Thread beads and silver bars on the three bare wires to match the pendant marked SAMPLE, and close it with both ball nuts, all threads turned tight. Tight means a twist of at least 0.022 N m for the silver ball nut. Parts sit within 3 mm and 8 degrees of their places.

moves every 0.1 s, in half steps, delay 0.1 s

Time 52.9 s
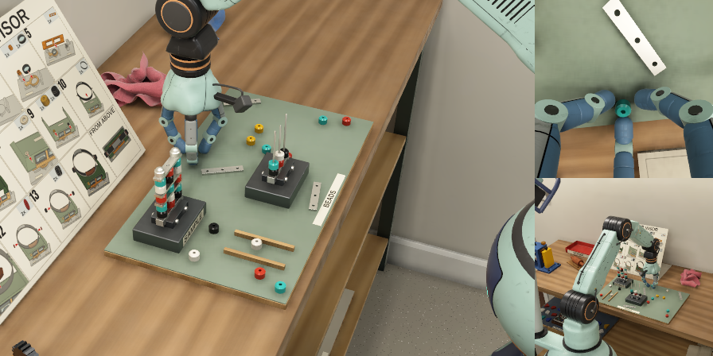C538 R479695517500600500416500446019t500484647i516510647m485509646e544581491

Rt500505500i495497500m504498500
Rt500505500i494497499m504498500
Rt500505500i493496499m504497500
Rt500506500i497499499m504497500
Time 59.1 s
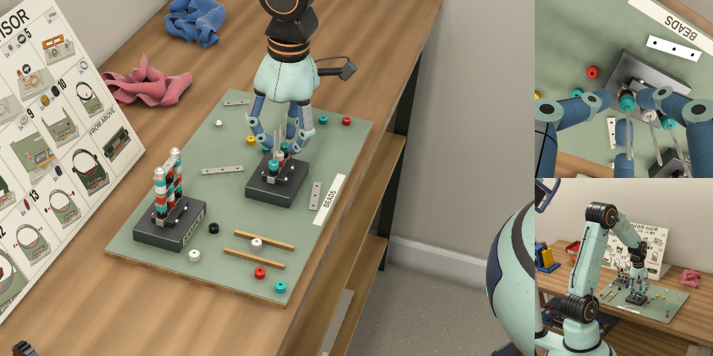C538 R514679507500600500463500407025t500480646i518511646m482511646e571554482

R500434500
R500430500
R494434500
R469466500498494499500
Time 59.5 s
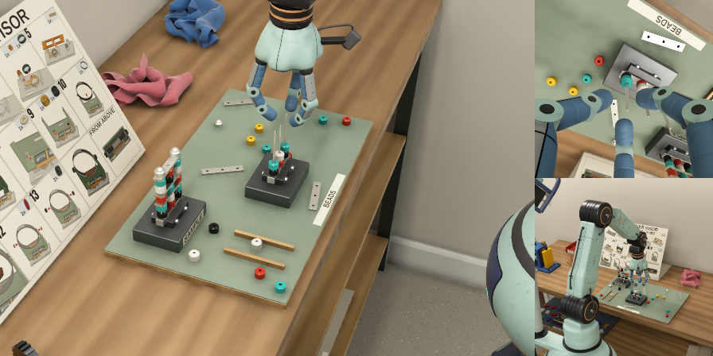C538 R514664507500600500463500407025t500480646i518511646m482511646e578549479

R444500499498486499500
R432534498500472500500
R430554498500462500500
R436566497500458500500
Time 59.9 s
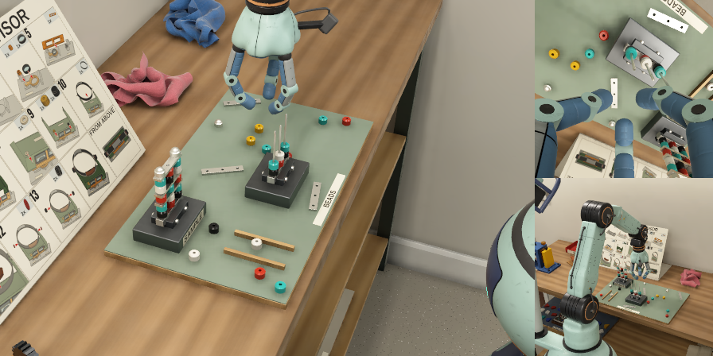C538 R502666507500600500477500403025t500480646i518511646m482511646e567556482

R443570497499456502500
R453572498499456502500
R463570498499460502500
R477556500501474502500
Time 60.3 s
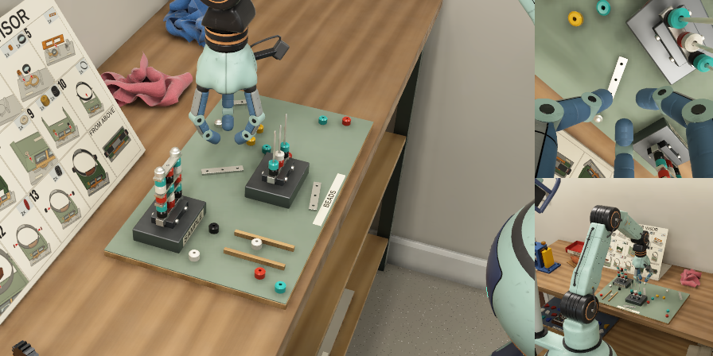C538 R492680506501600500506500400025t500480646i518511646m482511646e556564484

R490542499501486502500
R498522499
hold
R500498500500500500500
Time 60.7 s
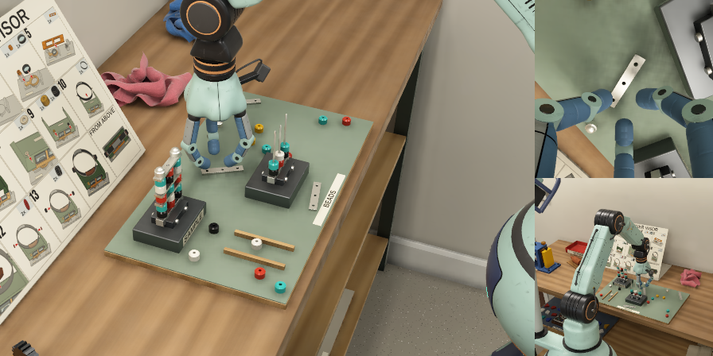C538 R488689506500600500520500402025t500480646i518511646m482511646e551570485

hold
R500500500
R500504500
R499516502
